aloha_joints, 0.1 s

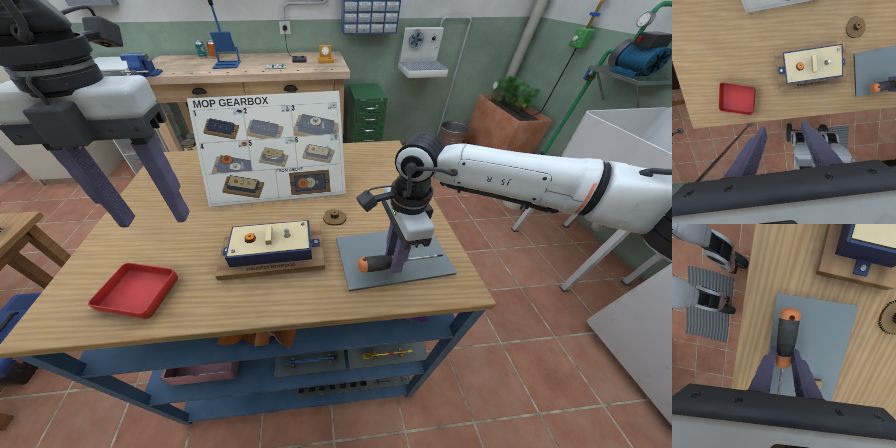R joints 86 26 -94 84 -93 84 -43, 507 -114 910, 0 0 -100, 98 21 0, 28. L joints 110 56 -84 106 -72 108 -116, 410 269 1129, 0 0 -100, 17 -98 0, 64. Torso joints 398. Camera 152 2 1371, 71 2 -70, 3 -100 0
[1.922, 0.979, -1.472, 1.856, -1.257, 1.883, -2.031, 0.50, 1.504, 0.452, -1.645, 1.474, -1.617, 1.463, -0.758, 0.22, 0.398]

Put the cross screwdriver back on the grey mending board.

[1.922, 0.979, -1.472, 1.856, -1.257, 1.883, -2.030, 0.50, 1.477, 0.449, -1.657, 1.467, -1.640, 1.434, -0.757, 0.00, 0.399]
